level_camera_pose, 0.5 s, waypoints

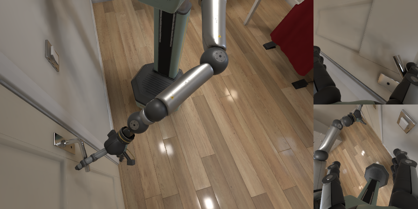R -200 318 585, 14 84 -53, -93 29 22, 126, tips 0 -75 145, 23 74 147, 0 74 147, -23 74 147. L -212 690 99, -66 57 -48, -46 -82 -34, 126, tips 0 102 125, 23 -102 129, 0 -102 129, -23 -102 129. Camera 1590, 1 89 45, 100 -1 0
R450580396514584447407529522126t500500500i500500500m500500500r500500500 L447672275434557452454418466126t500500500i500500500m500500500r500500500

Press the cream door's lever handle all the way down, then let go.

L446678278435559452452419466126t500500501i500499500m500499500r500499500
